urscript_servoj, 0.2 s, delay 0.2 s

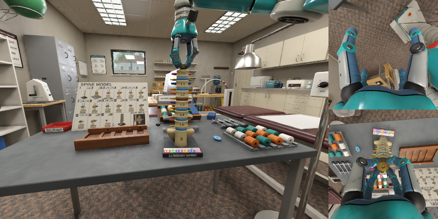R joints 101 62 -68 77 -76 107 -165, 526 -296 316, 1 0 -100, 91 42 1, 22, tips 0 -17 123, 17 0 123, 0 18 123, -18 0 123. L joints 97 76 -56 119 -62 104 -20, 361 259 308, 0 0 -100, 0 -100 0, 126, tips 0 73 123, 73 0 123, 0 -73 123, -73 0 123. Torso joints 342. Base. Head -27 11. Camera 162 -42 247, 88 -44 -19, -45 -89 0
servoj([1.7663, 1.0832, -1.1838, 1.3525, -1.3325, 1.8683, -2.8733]) # right
rq_move(211) # right
set_thumb([0.000, -0.017, 0.123]) # right
set_index([0.017, 0.000, 0.123]) # right
set_middle([0.000, 0.018, 0.123]) # right
set_ring([-0.018, 0.000, 0.123]) # right
servoj([1.6879, 1.3316, -0.9794, 2.0785, -1.0848, 1.8216, -0.3491]) # left
rq_move(0) # left
set_thumb([0.000, 0.073, 0.123]) # left
set_index([0.073, 0.000, 0.123]) # left
set_middle([0.000, -0.073, 0.123]) # left
set_ring([-0.073, 0.000, 0.123]) # left
set_torso([0.342])
set_base([0.000, 0.000, 0.0000])
set_head([-0.4659, 0.1928])

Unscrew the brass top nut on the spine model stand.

servoj([1.8016, 1.0918, -1.2456, 1.3503, -1.3003, 1.8415, -2.2430]) # right
rq_move(195) # right
set_thumb([0.000, -0.022, 0.123]) # right
set_index([0.022, 0.000, 0.123]) # right
set_middle([0.000, 0.023, 0.123]) # right
set_ring([-0.023, 0.000, 0.124]) # right
servoj([1.6876, 1.3305, -0.9799, 2.0777, -1.0855, 1.8217, -0.3491]) # left
set_base([0.000, 0.000, -0.0002])
set_head([-0.4657, 0.1945])
